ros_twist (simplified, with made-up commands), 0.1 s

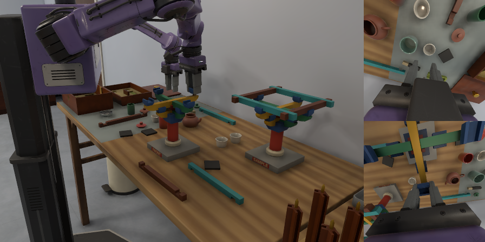R 454 -34 1014, 8 4 -100, -41 91 0, 27. L 430 319 924, 0 0 -100, -57 82 0, 33. Base. Camera 211 -1066 1304, 18 92 -36, 98 -19 0

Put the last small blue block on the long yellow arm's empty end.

right_twist: {linear: {x: 0.000, y: -0.001, z: -0.015}, angular: {x: 0.00, y: 0.00, z: 0.00}}
right_gripper: {position: 0.018}
left_twist: {linear: {x: 0.000, y: 0.000, z: 0.000}, angular: {x: 0.00, y: 0.00, z: 0.00}}
left_gripper: {position: 0.033}
cmd_vel: {linear: {x: 0.000, y: 0.000}, angular: {z: 0.00}}
